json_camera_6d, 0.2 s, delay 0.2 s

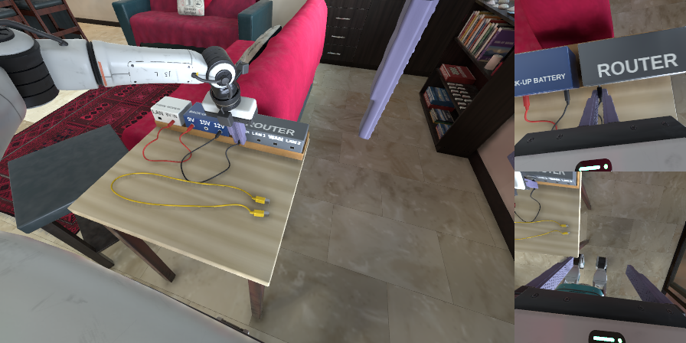R 184 -32 211, 0 66 75, 93 28 -24, 128. L -54 -102 662, 10 42 90, 95 24 -22, 11. Base. Camera 483, 0 -67 -75
{"right": {"position": [0.184, -0.032, 0.211], "rotation": [0.367, -0.695, 0.618, 0.930, 0.275, -0.243], "gripper": 0.128}, "left": {"position": [-0.054, -0.102, 0.662], "rotation": [0.310, -0.875, 0.372, 0.946, 0.243, -0.217], "gripper": 0.011}, "base": [0.000, 0.000, 0.000]}

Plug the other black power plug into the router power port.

{"right": {"position": [0.185, -0.033, 0.212], "rotation": [0.367, -0.694, 0.619, 0.930, 0.275, -0.243], "gripper": 0.128}, "left": {"position": [-0.048, -0.115, 0.673], "rotation": [0.304, -0.892, 0.335, 0.946, 0.240, -0.218], "gripper": 0.000}, "base": [0.000, 0.000, 0.000]}
